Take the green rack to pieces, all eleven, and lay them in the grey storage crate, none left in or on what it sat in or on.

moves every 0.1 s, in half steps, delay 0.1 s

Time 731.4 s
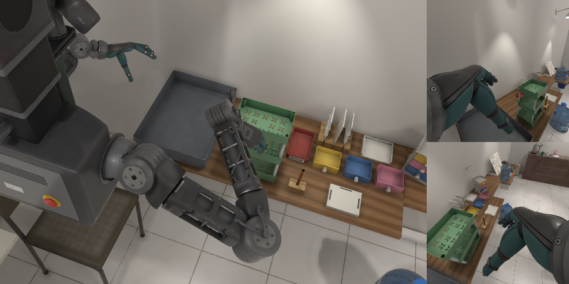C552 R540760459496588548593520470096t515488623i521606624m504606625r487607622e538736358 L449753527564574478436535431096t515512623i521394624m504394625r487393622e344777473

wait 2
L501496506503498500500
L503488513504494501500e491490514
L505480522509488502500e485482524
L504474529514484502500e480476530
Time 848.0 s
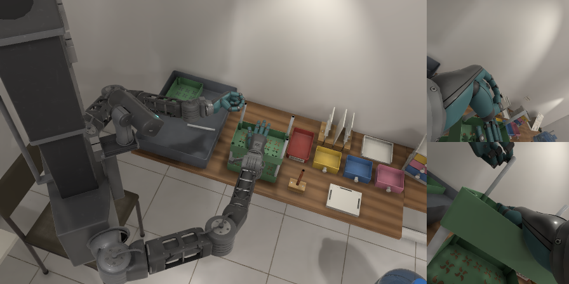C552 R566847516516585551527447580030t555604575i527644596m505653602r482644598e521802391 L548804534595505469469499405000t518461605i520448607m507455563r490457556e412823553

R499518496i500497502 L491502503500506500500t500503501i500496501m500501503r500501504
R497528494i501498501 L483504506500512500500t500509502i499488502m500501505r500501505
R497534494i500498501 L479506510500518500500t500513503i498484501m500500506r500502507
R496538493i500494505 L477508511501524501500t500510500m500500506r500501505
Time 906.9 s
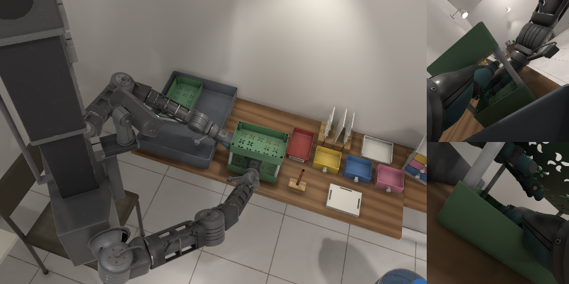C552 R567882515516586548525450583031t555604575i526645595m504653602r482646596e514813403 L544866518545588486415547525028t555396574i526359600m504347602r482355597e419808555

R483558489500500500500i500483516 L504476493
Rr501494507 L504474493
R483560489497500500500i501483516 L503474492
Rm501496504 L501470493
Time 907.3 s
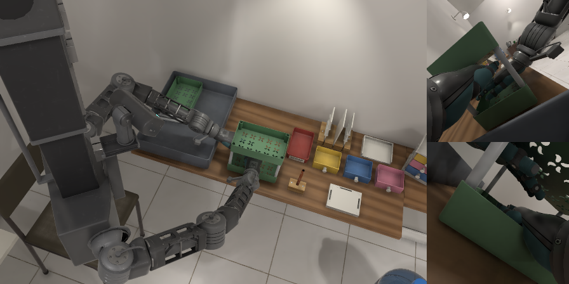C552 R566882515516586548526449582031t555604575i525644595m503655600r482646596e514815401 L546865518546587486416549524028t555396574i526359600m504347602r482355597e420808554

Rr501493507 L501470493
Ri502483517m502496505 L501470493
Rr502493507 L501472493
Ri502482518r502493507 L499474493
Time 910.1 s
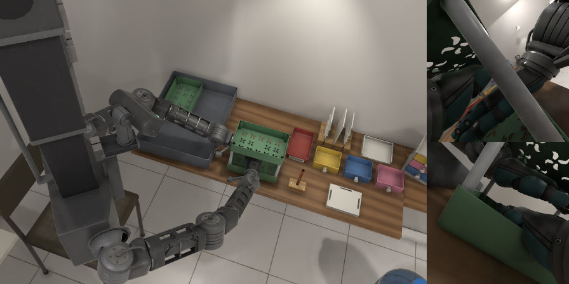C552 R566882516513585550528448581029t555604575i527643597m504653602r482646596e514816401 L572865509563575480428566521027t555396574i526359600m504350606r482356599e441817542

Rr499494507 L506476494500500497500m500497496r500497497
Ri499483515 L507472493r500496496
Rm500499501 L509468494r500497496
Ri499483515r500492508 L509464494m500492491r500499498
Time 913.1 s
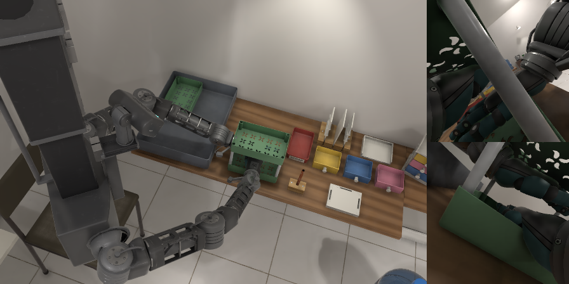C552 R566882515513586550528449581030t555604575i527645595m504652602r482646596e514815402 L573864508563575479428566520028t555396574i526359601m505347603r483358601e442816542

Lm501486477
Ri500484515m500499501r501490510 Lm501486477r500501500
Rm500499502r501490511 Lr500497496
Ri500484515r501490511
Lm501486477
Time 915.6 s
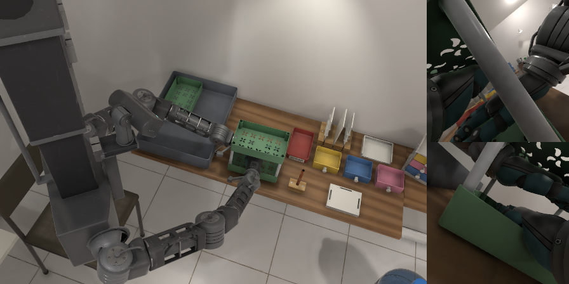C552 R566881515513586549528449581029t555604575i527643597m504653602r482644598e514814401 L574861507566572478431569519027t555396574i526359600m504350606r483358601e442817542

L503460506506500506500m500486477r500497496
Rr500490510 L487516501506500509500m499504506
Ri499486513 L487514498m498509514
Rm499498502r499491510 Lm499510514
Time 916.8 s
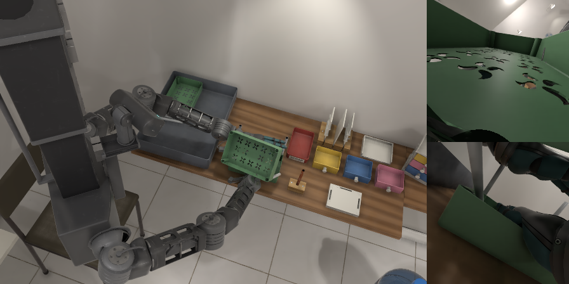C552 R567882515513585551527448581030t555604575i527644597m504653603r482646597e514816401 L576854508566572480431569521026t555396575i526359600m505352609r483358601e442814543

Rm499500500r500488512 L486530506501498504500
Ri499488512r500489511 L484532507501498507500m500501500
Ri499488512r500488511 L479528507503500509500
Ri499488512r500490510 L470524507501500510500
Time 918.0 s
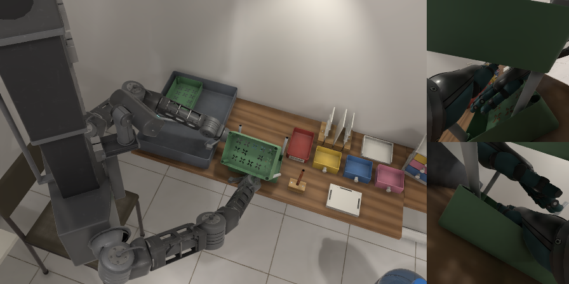C552 R567882515513585550527448581030t555604575i527643597m504654601r482645597e514816401 L558866515551585485419553524026t555396575i526359600m505352609r483358601e429814550

L442502509501500507500r499497496
Rr499490510 L441502511501500507500
L436502512501500507500
L431500515501500507500
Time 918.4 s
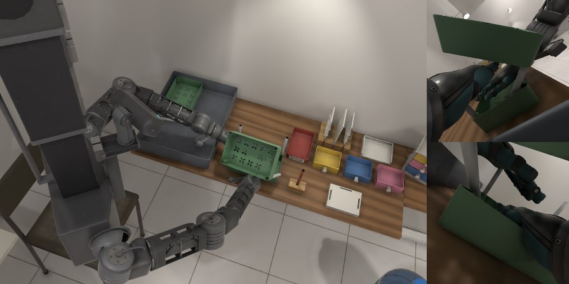C552 R567882515513585550527448581030t555604575i527643597m505653601r483645597e514816401 L547866518546588487416548524027t555396575i526359600m505350606r483359602e419813554

Rm500499501 L424500516
Ri499486513 L421498516500500506500r500497496
Rm500499502 L418500516
L419498518501502504500
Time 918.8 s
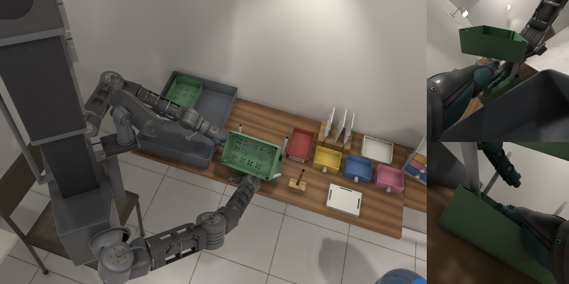C552 R567882515513585550527448581029t555604575i527643597m505653602r482645597e514816401 L532865522543589488414545524027t555396575i526359600m505350606r483358601e406809557

L419500518500502506500
Rm500499501 L421496516500500506500i500500499
Ri498486513m500499501 L424486511500500506500
L428470507501500507500i500500499
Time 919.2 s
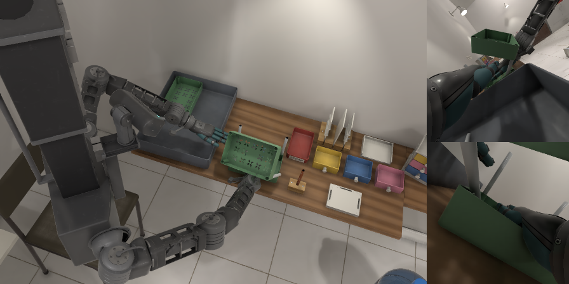C552 R567882515513585550527448581030t555604575i527643597m505654601r482644597e514816401 L516864527541591488413542525027t555396575i526359600m505350606r483358601e391803558

Rm500498503 L438446497i500496495
L446430488500500506500
Rm500498502 L459434487500500506500
L469452488501500504500
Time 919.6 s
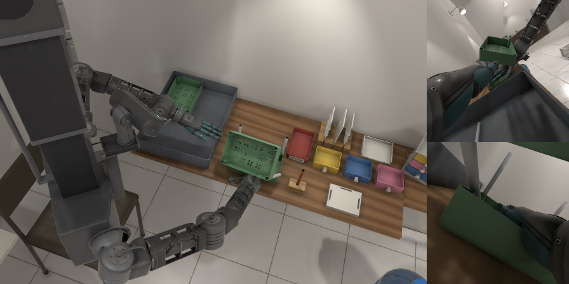C552 R567882515513585550527448581030t555604575i526643597m504656600r482644597e514816401 L503853528538592489412539525026t555396575i526360601m505350606r483358601e377798556

Ri499486513m500496504r500491510 L482476493i501497496
Ri499487513 L490494496
Rm500496505
Ri499488512m500497503r500492509
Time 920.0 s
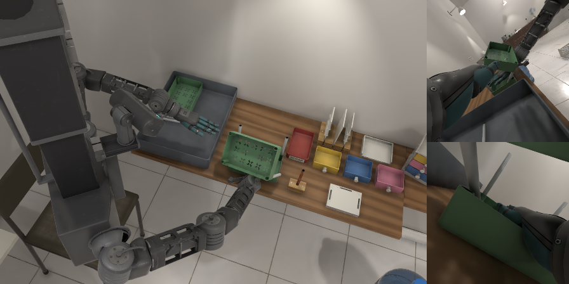C552 R567881515513585551527447580030t555604575i527642598m504655600r482645598e514817401 L500846526536593490411538526027t555396575i526360601m505350606r483358601e373797555

Ri499488512m500496504
Ri499488511m500497502
Ri499489511m500496504 L492504497
Ri499489511m500497502
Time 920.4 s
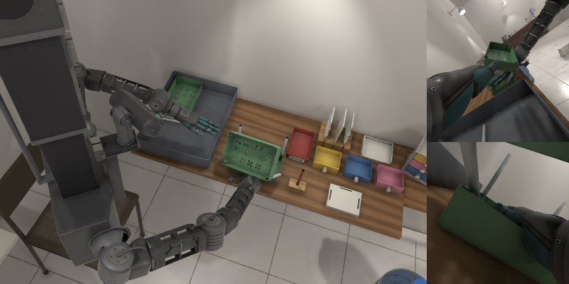C552 R567881515514584552527447580030t555604575i527643598m504654601r482646597e514817401 L500846526536593490411538526027t555396575i527360601m505350606r483358601e373797555

Ri499489511m500495503 L492504497
Ri499487512m500498501
Rm500499499r500491509
Ri498487512
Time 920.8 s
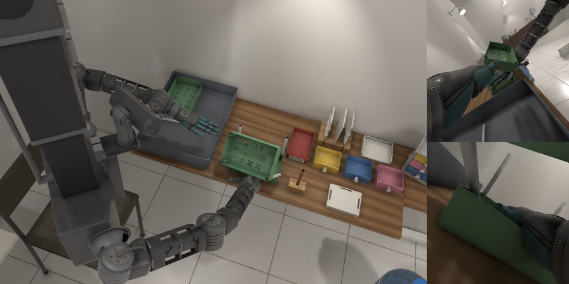C552 R567881515514585551527447580028t555604575i527643597m505651604r482646597e514817401 L500846526536593490411538526027t555396575i527360601m505350606r483358601e373797555

Ri498489510m500501500 Lt503502501i500499498m500497496r500498497
Rm500500502r500489511 Lt519519511i498507506m500503502
Rm500500501r499490510 Lt522547530i496520516m499514510r501505504
Ri499491509r499489511 Lt500575543i496524517m499530516r503520514
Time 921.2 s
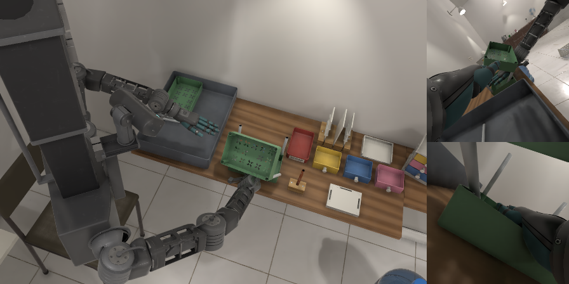C552 R567881515514585551527447580029t555604575i527642598m505653602r483647596e514817401 L500846526536593490411538526029t561400577i526362604m505351607r483359602e373797555

Rm500500499r499490509 Lt456590540i497524514m500538514r504527516
Rr499489510 Lt441571521r503523512
Ri499491509r499492507 Lt458539505m500514502r502513505
Rm500499501r499492506 Lt483519497r501508502
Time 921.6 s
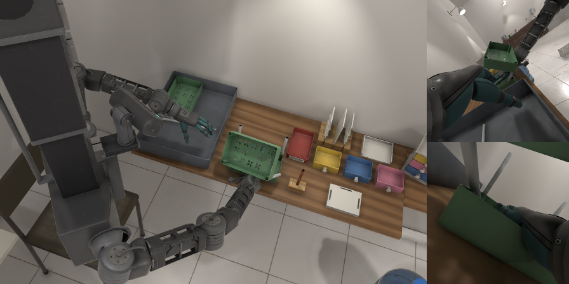C552 R567882515514585550527448581030t555604575i527644596m505653602r482645597e514816401 L500846526536593490411538526087t538493626i522392623m504389625r487385619e373797555

Rr499493506 Lt492508498
Rm500500501r499494505
Ri499488512r499496504 Lt495502499
Ri499487513m500498503r500493508 Lt498492501i500514501m500510500r500510500
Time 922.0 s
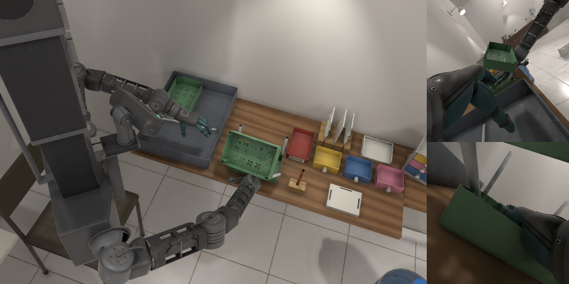C552 R567882515513586549527449582031t555604575i527645595m504654600r482644596e514815401 L500846526536593490411538526096t517512623i521394624m504394625r488393621e373797555

Rm500497504r499497504 L494502491503502500500t499489501i500516501m500513500r500513500
Rm500496505r500492509 L496500484507504496500t500485501i500514500m500512500r500513500
Ri499487514m500496505r500495506 L500496475513504490500t500488500i500512500m500512500r500513500
Rm500495506r500495507 L502496470517504489500t500488500i500513500m500512500r500513500
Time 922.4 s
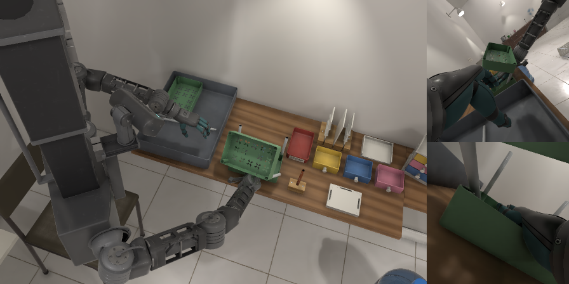C552 R567882515513586549528449582032t555604575i527645595m504656599r482645596e514815401 L500846525538592493412539529075t515499625i521411625m504407625r488407621e373797555

Ri499486514r500494508 L504494468518506487500t500487500i500513500m500512500r500512500
Ri499486514r500492509 L505494465518506487500t500488500i500512500m500512500r500512500
Rm500495505r500490511 L505494465520506486500t500489500i500511500m500512500r500512500
Ri499486514m500497504 L506494466520506486500t500491500i500504500m500512500r500511500
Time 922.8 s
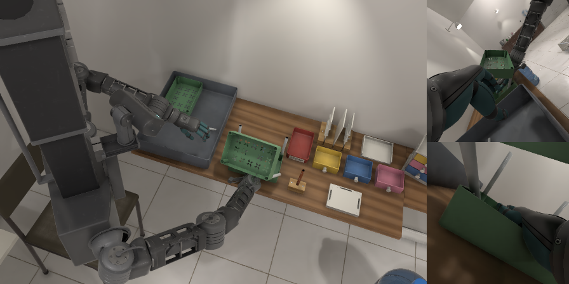C552 R567882515513585550527448581030t555604575i527644596m504654601r482646597e514816401 L503844518547588504418542538044t515484624i521427625m504422625r488423621e376798556

Rm500496504 L504496468520506486500t500491500i500504500m500505500r500505500
L503496466520506486500t500497500m500505500r500503500
Ri499486513 L505494465520506486500t500497500m500502500
Ri499487513 L506494466521506487500t500495499i500503500m500503500
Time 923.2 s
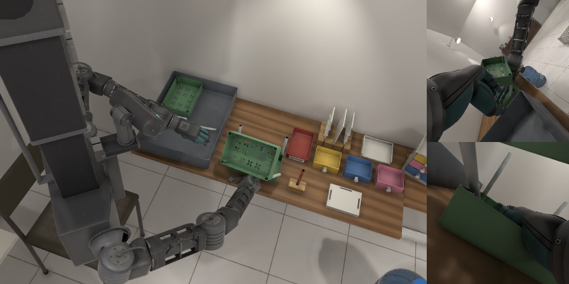C552 R567882515513585551527448581030t555604575i527644597m504653603r482645597e514816401 L505842513556582513424545547029t515475625i521432625m504431625r488431621e379799557

Ri499487513m500498502r500491509 L506494466521506487500t500498500i499500500m500501500r500501500e524502507
Ri499487512 L505494468520506486500
Rr500491509 L505494468520506486500i500499500
Rr500491509 L503496466520506486500
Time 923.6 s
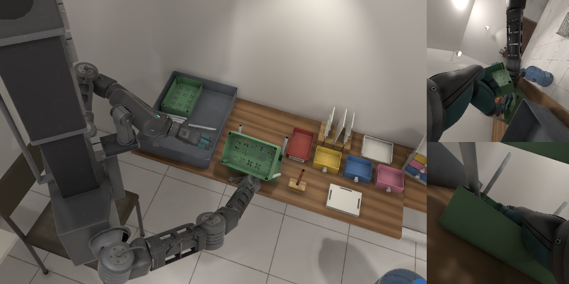C552 R567882515513585551527448581029t555604575i527644597m504652603r482645597e514816401 L508840506565573522431544557025t515473624i521433625m504433625r488432621e384800558

L505496468520508486500
L506496469518506487500
L510498470517504489500
L516502476514504492500
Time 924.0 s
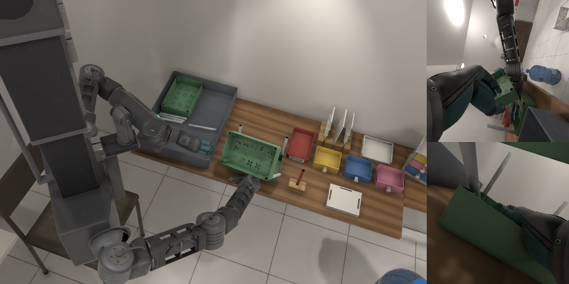C552 R567882515513585550527448581029t555604575i527643597m504652603r482645597e514816401 L511838500573562529438542566026t515474625i521433625m504433625r488432621e390802558

Rm499499502 L523506483509504494500
L528510489504502496500
Rm499499501 L534512492
Ri499488512 L533512493
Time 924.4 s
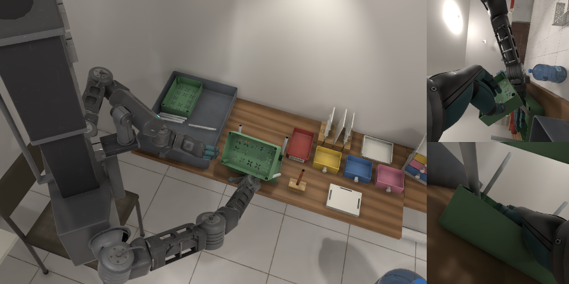C552 R567882515513585551527448581030t555604575i527643597m504654602r482645597e514816401 L517838497577555532442540571026t515474625i521433625m504433625r488432621e398806558

Rm500498502 L524510496
L513508496e521498499
L501506496
hold
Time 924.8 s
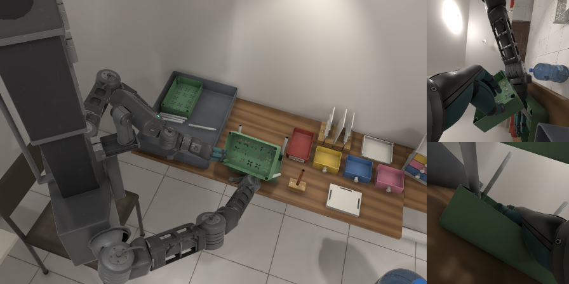C552 R567882515513585550527448581030t555604575i527644596m504653602r482645597e514816401 L524840496577555532442540571026t515474625i521433625m504433625r488432621e405807558

hold
hold
L496508501
L500512506
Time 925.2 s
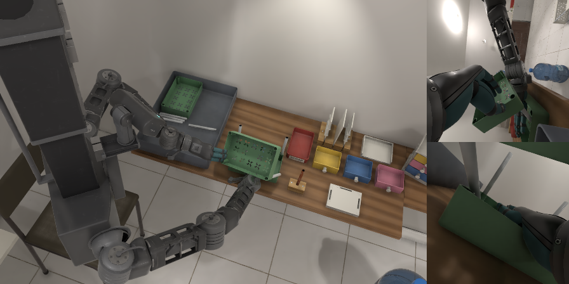C552 R567882515513585550527448581030t555604575i527644596m504653602r482645597e514816401 L525840496577555532442540571026t515474625i521433625m504433625r488432621e406807558

L504518510
L508522514
Ri499486513 L510524516
L508524514
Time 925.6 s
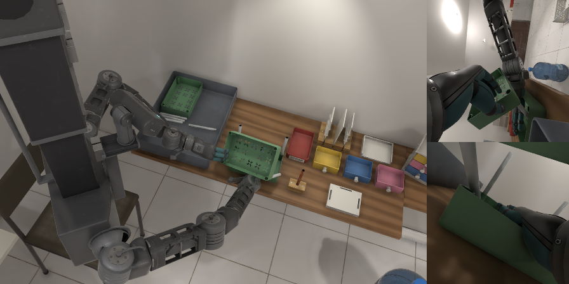C552 R567882515513585550527448581030t555604575i527644596m504653602r482645597e514816401 L527843499577555532442540571026t515474625i521433625m504433625r488432621e406808557

L504520510501500501500
Ri499487513 L501514507
L497508503
L494506500500500500500
